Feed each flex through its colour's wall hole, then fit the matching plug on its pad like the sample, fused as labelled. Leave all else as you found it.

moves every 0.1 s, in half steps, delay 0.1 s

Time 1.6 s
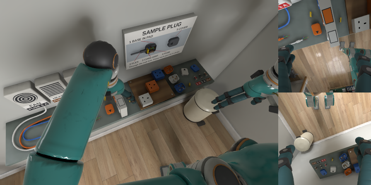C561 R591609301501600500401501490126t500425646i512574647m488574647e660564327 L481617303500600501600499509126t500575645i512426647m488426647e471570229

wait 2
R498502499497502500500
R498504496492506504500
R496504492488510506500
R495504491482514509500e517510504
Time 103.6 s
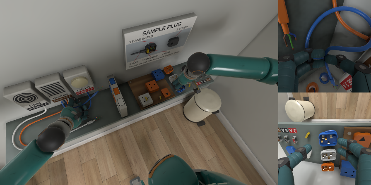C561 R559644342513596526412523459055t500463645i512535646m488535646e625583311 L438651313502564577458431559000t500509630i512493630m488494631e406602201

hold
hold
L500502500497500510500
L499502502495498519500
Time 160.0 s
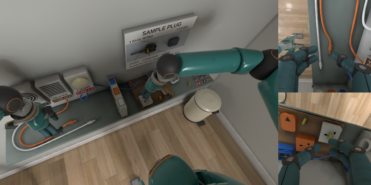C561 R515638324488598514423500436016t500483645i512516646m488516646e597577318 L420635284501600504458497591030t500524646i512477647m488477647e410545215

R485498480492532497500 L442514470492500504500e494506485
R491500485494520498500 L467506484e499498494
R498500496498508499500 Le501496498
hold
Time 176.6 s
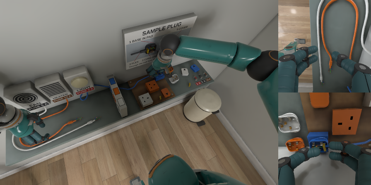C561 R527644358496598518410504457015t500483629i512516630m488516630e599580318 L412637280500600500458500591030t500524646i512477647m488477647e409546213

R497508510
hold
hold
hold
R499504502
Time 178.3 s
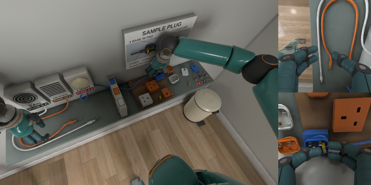C561 R526648360493598517410501457009t500487629i512513630m488513630e597582318 L412637280500600500458500591030t500524646i512477647m488477647e409546213

Rt500503500m500495500
Rt500503500i500495500m500495500
Rt500504500i500495500m500495500
Rt500499500i500495500m500500501
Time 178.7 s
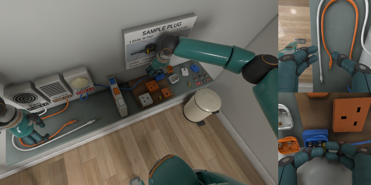C561 R526648360493598517410501457001t500490630i512508630m488508631e597582318 L412637280500600500458500591030t500524646i512477647m488477647e409546213

Rt500501499i500500499m500499499
Rt500502498i500499499m500498498
R500502500t500503498i500500499
Rt500503498i500498499m500497499
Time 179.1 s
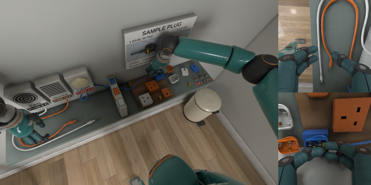C561 R526648360493598517410501457001t500490629i512508630m488508631e597582318 L412637280500600500458500591030t500524646i512477647m488477647e409546213

hold
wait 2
R500500500
R500498500
R500496500
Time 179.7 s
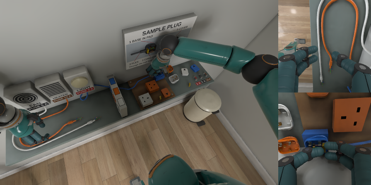C561 R526648360493598517410501457000t500490629i512508630m488507631e597582318 L412637280500600500458500591030t500524646i512477647m488477647e409546213

hold
hold
R500498500
hold
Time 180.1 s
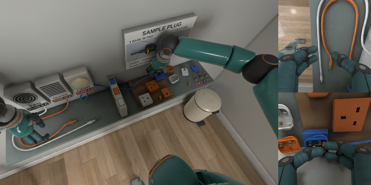C561 R526648360493598517410501457000t500490629i512508630m488507631e597582318 L412637280500600500458500591030t500524646i512477647m488477647e409546213

hold
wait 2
R498498499
hold
R497498500
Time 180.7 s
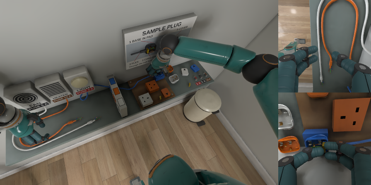C561 R526647360493598517410501457000t500490629i512508630m488507631e597582318 L412637280500600500458500591030t500524646i512477647m488477647e409546213

R497500500
R498500499
hold
hold
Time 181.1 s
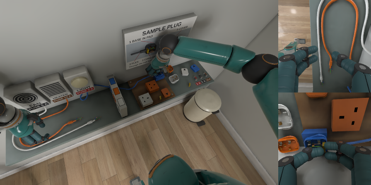C561 R526647360493598517410501456000t500490629i512508630m488507631e597582318 L412637280500600500458500591030t500524646i512477647m488477647e409546213

R502502501
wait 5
R501500498
R501502498
hold
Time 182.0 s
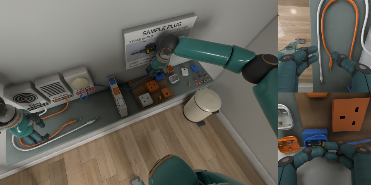C561 R526647360493598517410501457000t500490629i512508630m488507631e597582318 L412637280500600500458500591030t500524646i512477647m488477647e409546213

hold
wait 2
R498500499
hold
hold
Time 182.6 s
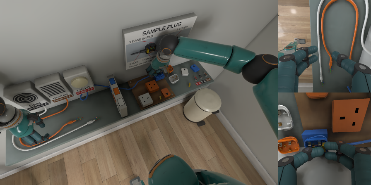C561 R526648360493598517410501457000t500490629i512508630m488507631e597582318 L412637280500600500458500591030t500524646i512477647m488477647e409546213

Rt500502499m500498499
Rt500501500i500499500m500499500
Rt500499500i500501500m500501500
Rt500498500i500503500m500503500
Rt500496500i500504500m500504500
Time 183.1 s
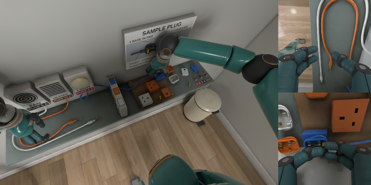C561 R526647360493598517410501456001t500490630i512507630m488507631e597582318 L412637280500600500458500591030t500524646i512477647m488477647e409546213

Rt500494500i500507500m500508500
Ri500506500
hold
hold
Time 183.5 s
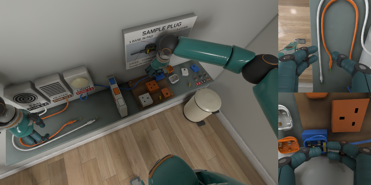C561 R526647360493598517410501457012t500484630i512513630m488514631e597582318 L412637280500600500458500591030t500524646i512477647m488477647e409546213

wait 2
Rm500500499
hold
R500494500
R501488498
R500484497
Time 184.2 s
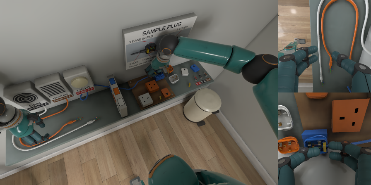C561 R526647360493598517410501457015t500483630i512515630m488515630e597582318 L412637280500600500458500591030t500524646i512477647m488477647e409546213

R500488497
R500492500
hold
R500500500
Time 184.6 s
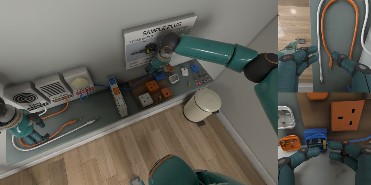C561 R526645360493598517410501456015t500483630i512515630m488516630e598581318 L412637280500600500458500591030t500524646i512477647m488477647e409546213

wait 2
R500508500498498499500
R500514500
R500516500500498497500
R499512502500498497500
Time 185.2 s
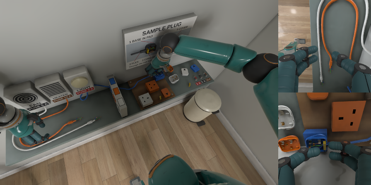C561 R526646360493598516410501456015t500483630i512515630m488516630e597581318 L412637280500600500458500591030t500524646i512477647m488477647e409546213

R499510502
R499508502
R499506502
hold
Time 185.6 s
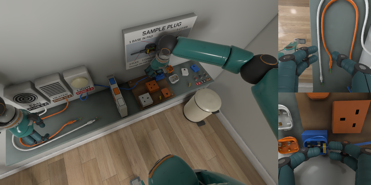C561 R526648360495599516411502455015t500483630i512515630m488516630e596583318 L412637280500600500458500591030t500524646i512477647m488477647e409546213

R500500500
Rt500504500i500496500m500496500
Rt500505500i500495500m500495500
Rt500505500
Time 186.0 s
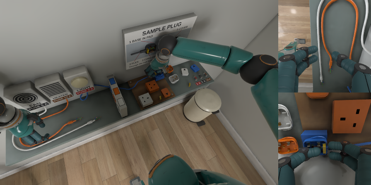C561 R526649360495599516411502455012t500485630i512514630m488514630e596583318 L412637280500600500458500591030t500524646i512477647m488477647e409546213

Rt500504500i500495500m500495500
Rt500503500i500495500m500495500
Rt500503500i500495500m500495500
Rt500499500i500495500m500495500
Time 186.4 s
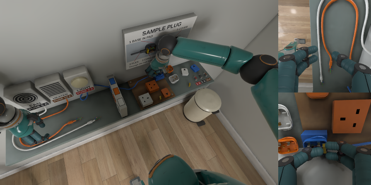C561 R526648360495599516411502455002t500489630i512508631m488509631e596583318 L412637280500600500458500591030t500524646i512477647m488477647e409546213

Rt500501498i500499499m500500499
Rt500502497m500499498
Rm500500499
Rt500504499i500498499m500498499
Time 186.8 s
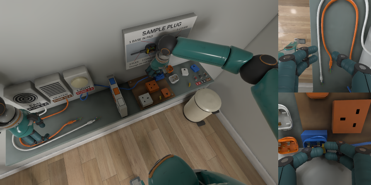C561 R526649360495599516411502455001t500489628i512508631m488508630e596583318 L412637280500600500458500591030t500524646i512477647m488477647e409546213

Rt500503500
hold
R500500500
R500498500
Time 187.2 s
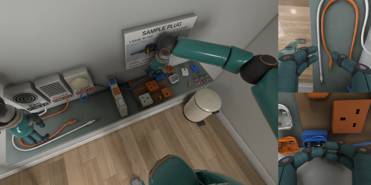C561 R526648360495599516411502455001t500490629i512508631m488508631e596583318 L412637280500600500458500591030t500524646i512477647m488477647e409546213

Ri500497498
R500496500
R502496501
R502496501e502490501
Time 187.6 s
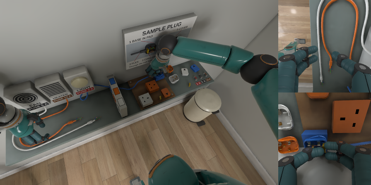C561 R526648360495599516411502455001t500490629i512508631m488508631e596582318 L412637280500600500458500591030t500524646i512477647m488477647e409546213

R502498501
hold
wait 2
R500498500
hold
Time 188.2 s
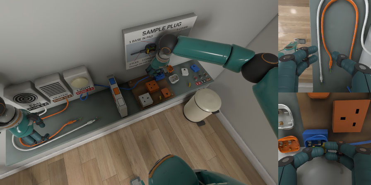C561 R526647360495599516411502455001t500490629i512508631m488508631e596581318 L412637280500600500458500591030t500524646i512477647m488477647e409546213

R500498500
hold
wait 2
R499500502501500496500
R499498502503502492500
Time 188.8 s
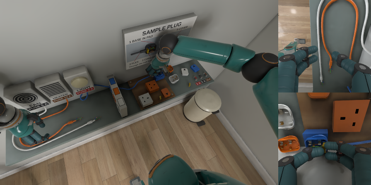C561 R526647360495599516411502455001t500490629i512508631m488508631e596581318 L412637280500600500458500591030t500524646i512477647m488477647e409546213

R498498499505502491500
R500500497505502491500
R500500500505502491500
R499500502505502491500
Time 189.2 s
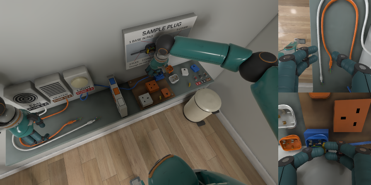C561 R526647360501598519410509456001t500490629i512508631m488508631e594580318 L412637280500600500458500591030t500524646i512477647m488477647e409546213

hold
hold
hold
hold
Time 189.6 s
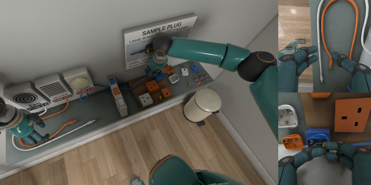C561 R526647360504598521411513457001t500490629i512508631m488508631e592580318 L412637280500600500458500591030t500524646i512477647m488477647e409546213

R500502500500500497500
hold
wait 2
R500502497
R500504497
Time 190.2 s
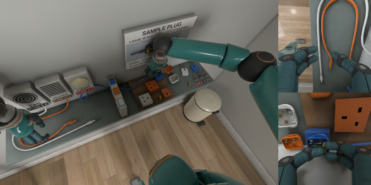C561 R526647360504598522411513457001t500490629i512508631m488508631e592580318 L412637280500600500458500591030t500524646i512477647m488477647e409546213

hold
hold
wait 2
R500502500
hold
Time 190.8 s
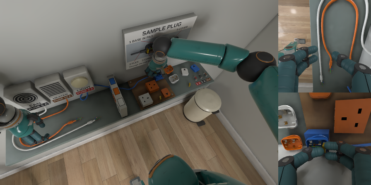C561 R526647360505598521411514457001t500490629i512508631m488508631e592580318 L412637280500600500458500591030t500524646i512477647m488477647e409546213

R500504500
hold
hold
hold
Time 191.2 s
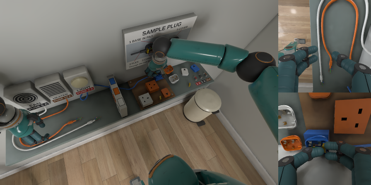C561 R526648360505598521411514457001t500490629i512508631m488508631e592580318 L412637280500600500458500591030t500524646i512477647m488477647e409546213

hold
R500498500
hold
R500496500
R500496500
